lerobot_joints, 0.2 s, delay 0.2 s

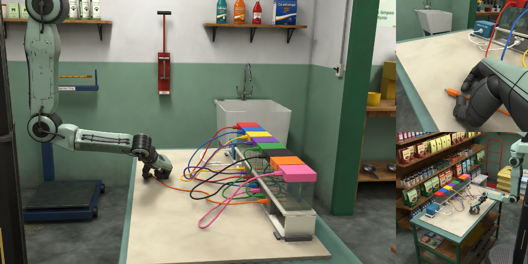R joints 18 -11 95 45 -69 -33, 448 67 10, -12 48 -87, 97 25 0, 3, tips 23 40 129, 24 72 131, 8 53 90, -13 48 80. Torso joints 821. Base. Camera 31 -1440 595, 37 90 -24, 93 -37 2
{"j1.pos": 17.9, "j2.pos": -10.8, "j3.pos": 95.3, "j4.pos": 45.1, "j5.pos": -68.8, "j6.pos": -33.4, "grip.pos": 3, "thumb_x.pos": 23.0, "thumb_y.pos": 40.1, "thumb_z.pos": 128.7, "index_x.pos": 24.0, "index_y.pos": 72.4, "index_z.pos": 131.1, "middle_x.pos": 8.0, "middle_y.pos": 52.6, "middle_z.pos": 89.8, "ring_x.pos": -13.3, "ring_y.pos": 48.2, "ring_z.pos": 79.9, "t1.pos": 821.2, "forward.pos": 0.0, "left.pos": 0.0, "turn_left.pos": 0.0}

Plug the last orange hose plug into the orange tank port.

{"j1.pos": 17.8, "j2.pos": -11.0, "j3.pos": 94.8, "j4.pos": 45.3, "j5.pos": -68.4, "j6.pos": -33.7, "grip.pos": 0, "thumb_x.pos": 22.0, "thumb_y.pos": 44.1, "thumb_z.pos": 128.6, "index_x.pos": 24.2, "index_y.pos": 64.5, "index_z.pos": 131.1, "middle_x.pos": 7.2, "middle_y.pos": 52.7, "middle_z.pos": 89.5, "ring_x.pos": -13.3, "ring_y.pos": 48.2, "ring_z.pos": 80.0, "t1.pos": 820.8, "forward.pos": 0.1, "left.pos": 0.0, "turn_left.pos": 0.0}
